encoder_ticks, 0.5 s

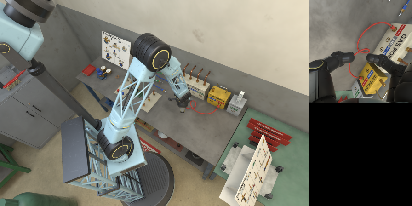R joints -20 37 0 130 -84 -16 43, 559 256 196, 15 34 -93, 44 82 37, 26, tips 0 -26 158, 30 124 157, 0 24 160, -30 122 160. Torso joints 675. Base. Camera 278 -404 1344, 6 55 -84, 94 -32 -15
1825,2464,2046,3523,1095,1867,2538,26,0,-26,158,30,124,157,0,24,160,-30,122,160,675,0,0,2048

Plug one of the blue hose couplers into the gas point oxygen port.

1627,2461,2058,3518,1462,2013,2464,26,0,-26,159,30,124,157,0,24,160,-30,126,156,675,0,0,2048
